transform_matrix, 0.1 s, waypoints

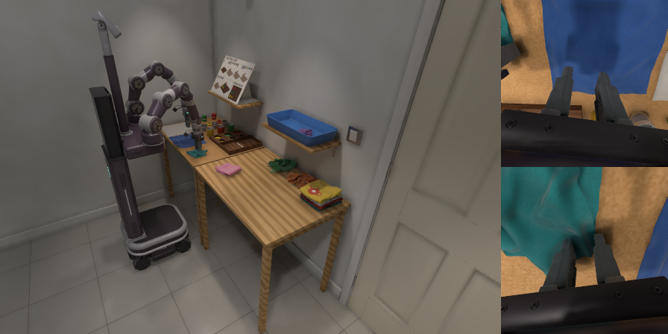R 416 -1 21, 0 0 -100, -20 98 0, 26. L 417 178 143, -2 -7 -100, 21 97 -7, 31. Base. Camera -290 -1768 951, 48 72 -50, 84 -54 2
right matrix: -0.979 -0.203 0.003 0.416 -0.203 0.979 0.002 -0.001 -0.003 0.002 -1.000 0.021; gripper: 0.026
left matrix: -0.978 0.210 -0.020 0.417 0.211 0.975 -0.071 0.178 0.004 -0.073 -0.997 0.143; gripper: 0.031
base: 0.000 0.000 0.000

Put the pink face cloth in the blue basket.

right matrix: -0.987 -0.160 0.002 0.416 -0.160 0.987 0.001 0.001 -0.002 0.001 -1.000 0.037
left matrix: -0.968 0.248 -0.024 0.417 0.249 0.966 -0.071 0.182 0.005 -0.074 -0.997 0.143
base: 0.000 -0.001 0.000
